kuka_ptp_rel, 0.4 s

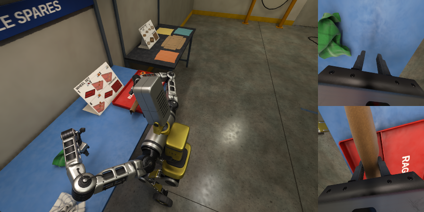R joints 111 72 -94 118 -76 101 -43, 361 -304 107, 0 0 -100, 100 1 0, 37. L joints 131 50 -123 96 -65 88 -52, 451 273 132, 0 0 -100, -100 0 0, 33. Torso joints 311. Base. Camera -131 475 1005, 25 -63 -74, -93 -37 0

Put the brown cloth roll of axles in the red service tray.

R: PTP_REL {A1 0.21, A2 7.86, A3 1.20, A4 1.08, A5 -1.11, A6 2.94, A7 -6.43}
R: GRIP(28.1)
